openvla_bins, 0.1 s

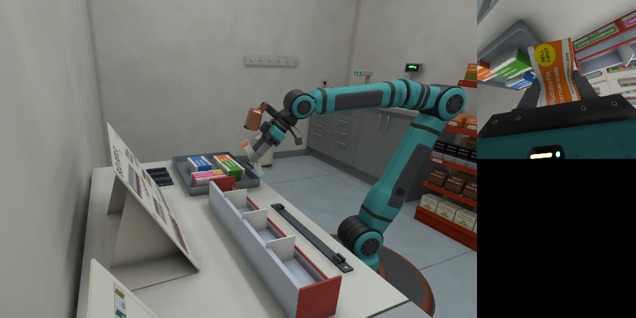R 54 -16 992, -65 74 20, 9 33 -94, 62. Base. Camera 455, 3 -94 -33

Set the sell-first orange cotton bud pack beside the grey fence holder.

131 132 124 128 135 139 144 128 128 128
